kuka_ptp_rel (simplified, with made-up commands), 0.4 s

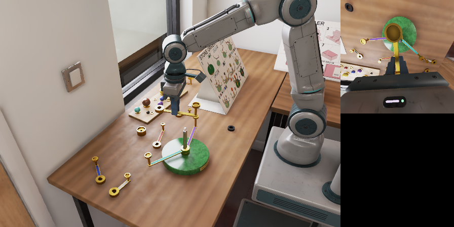R joints 1 13 28 103 -7 65 20, 476 176 207, 1 0 -100, -15 99 0, 11. Torso joints 480. Base. Camera 128 887 758, 38 -72 -58, -90 -44 -3

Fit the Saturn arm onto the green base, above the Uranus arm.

PTP_REL {A1 2.44, A2 -9.12, A3 -0.55, A4 10.66, A5 4.68, A6 -2.52, A7 -3.70}
GRIP(0.0)
